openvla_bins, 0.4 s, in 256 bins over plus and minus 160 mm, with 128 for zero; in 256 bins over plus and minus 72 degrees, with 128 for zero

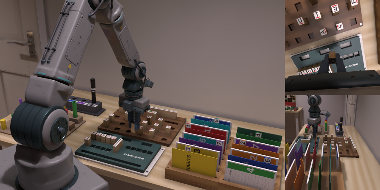R -32 115 1298, 0 91 41, 81 25 -54, 17. Base. Camera 1532, 1 -91 -41

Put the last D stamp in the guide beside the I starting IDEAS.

72 133 116 129 53 94 23 128 128 128
